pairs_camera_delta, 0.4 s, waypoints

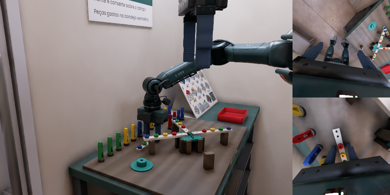R 24 160 903, 1 97 23, 86 11 -50, 34. L 83 -68 393, 1 97 23, 1 -23 97, 110. Base. Camera 387, -1 -97 -23

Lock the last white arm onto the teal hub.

R: position x=+0 y=+0 z=+0 rotation rx=+0.0 ry=+0.0 rz=+0.1 grip=-34 | L: position x=+0 y=+0 z=+0 | base forward=+0 left=+0 turn_left=+0.0
